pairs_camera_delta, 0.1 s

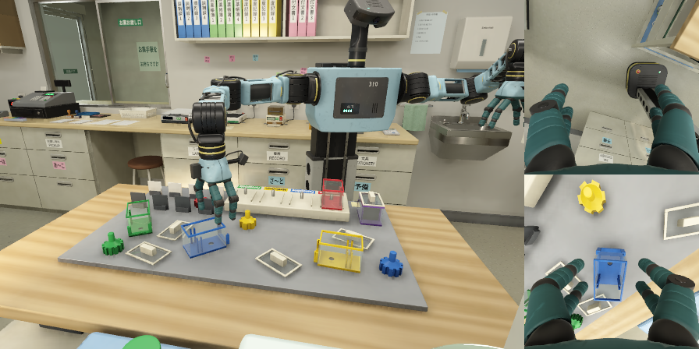R -110 84 724, 1 94 34, 58 27 -77, 72, tips 19 -44 131, 19 44 131, -19 44 131, -19 -43 131. L 795 -169 986, 0 94 34, -99 5 -14, 112, tips 19 66 131, 19 -66 131, -19 -66 131, -19 66 131. Base. Camera 1281, 0 -94 -34

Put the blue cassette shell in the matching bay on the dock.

R: position x=-30 y=+14 z=-13 rotation rx=-0.4 ry=+3.4 rz=+2.3 grip=+1 thumb thumb_x=+0 thumb_y=+0 thumb_z=+0 index index_x=+0 index_y=+0 index_z=+0 middle middle_x=+0 middle_y=+0 middle_z=+0 ring ring_x=+0 ring_y=+0 ring_z=+0 | L: position x=+0 y=+0 z=+0 | base forward=+0 left=+0 turn_left=+0.0
